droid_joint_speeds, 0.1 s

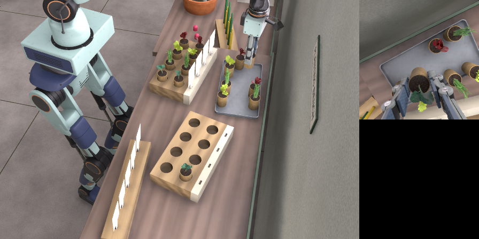R joints -20 53 2 62 -2 64 23, 631 228 148, 1 0 -100, -1 -100 0, 37. Torso joints 398. Camera 823 -858 1091, -25 58 -77, 92 40 0

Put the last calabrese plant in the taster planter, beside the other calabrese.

[0.27, -0.50, 0.00, 0.42, 0.02, 0.07, -0.27, 0.74, -0.001]
